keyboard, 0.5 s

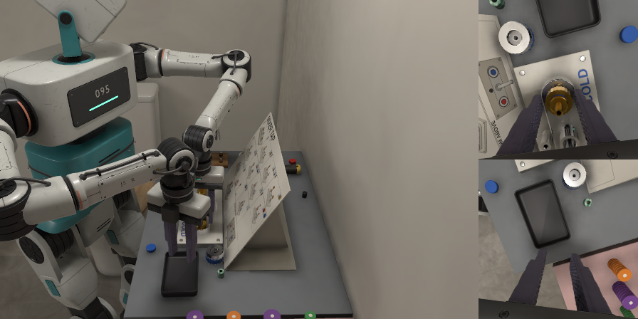R -111 691 693, 0 100 0, 92 0 -40, 36. L -89 777 919, 0 100 0, -100 0 5, 48. Base. Camera 840, 2 53 85, 100 -3 0

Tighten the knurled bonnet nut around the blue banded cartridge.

L> a1 q37
